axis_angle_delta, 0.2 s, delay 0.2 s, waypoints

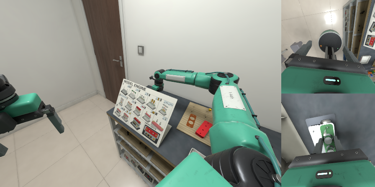R 636 -528 85, 6 2 -100, 26 -97 0, 37. L 411 122 317, 0 0 -100, 0 -100 0, 110. Base. Head -32 33. Camera 130 -49 562, 71 -44 -55, -53 -85 0

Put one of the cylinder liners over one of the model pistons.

right position: 0.0 0.0 3.9; rotation: -0.63 0.78 -0.04 0.5
left position: 0.0 0.0 0.0; rotation: -0.63 -0.77 -0.04 0.1
base: 0.0 0.0 0.0
head: -0.2 0.2
